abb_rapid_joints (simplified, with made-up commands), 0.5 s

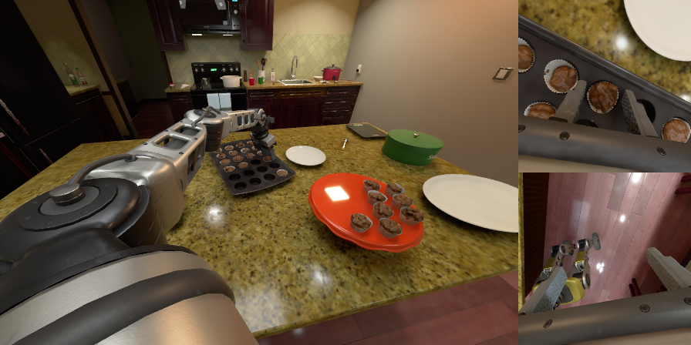R joints 10 136 15 98 140 -104 17, 300 -356 396, 0 0 -100, 0 -100 0, 110. L joints 86 52 -102 31 -69 59 -24, 584 566 43, 37 0 -93, 1 -100 0, 50. Torso joints 464. Base. Head 49 35. Camera 97 67 440, 53 62 -58, 76 -65 0
T_ROB_R: MoveAbsJ [9.7,135.7,15.4,98.4,140.5,-103.8,17.4], v10, fine, tool0;
T_ROB_R: g_MoveTo 110.0;
T_ROB_L: MoveAbsJ [85.5,51.6,-102.3,31.0,-68.9,59.2,-24.2], v10, fine, tool0;
T_ROB_L: g_MoveTo 49.7;
Set_torso [464.5];
Set_base [0.0,0.0,0.0];
Set_head [49.3,35.5];

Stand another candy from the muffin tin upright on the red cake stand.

T_ROB_R: MoveAbsJ [9.7,135.8,15.5,98.4,140.5,-103.8,17.4], v10, fine, tool0;
T_ROB_L: MoveAbsJ [84.5,51.2,-101.9,30.1,-68.5,58.7,-24.8], v20, fine, tool0;
T_ROB_L: g_MoveTo 42.7;
Set_base [-0.3,0.0,0.0];
